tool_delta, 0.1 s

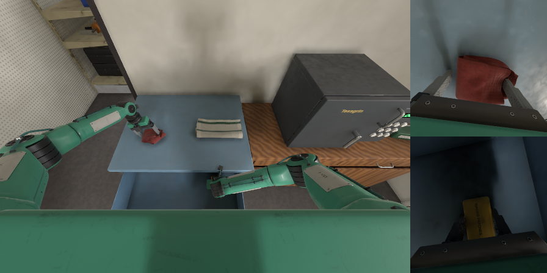R 66 920 312, 0 90 44, 100 0 -2, 51. L -335 722 538, 26 97 0, 97 -26 1, 105. Base. Head 0 54. Camera 1570, 0 81 58, 100 0 0

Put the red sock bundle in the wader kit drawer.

R500500500500500500495 L499501505498499500474 B500500500
